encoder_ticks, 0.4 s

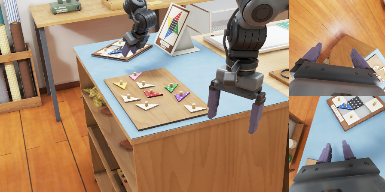R joints 24 45 -58 90 -69 -80 6, 393 -400 81, 22 -60 -77, -94 -34 0, 36. L joints 16 72 -35 102 -67 -21 -42, 387 455 179, 13 -2 -99, 55 -83 9, 94. Torso joints 666. Base. Camera 815 1188 653, -26 -86 -43, -95 32 -7
2317,2558,1388,3067,1264,1141,2122,36,2225,2873,1644,3205,1289,1809,1569,94,666,0,0,2048

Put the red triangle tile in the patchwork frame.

2325,2479,1328,3114,1256,1069,2082,36,2224,2874,1644,3205,1290,1810,1569,94,666,0,0,2048
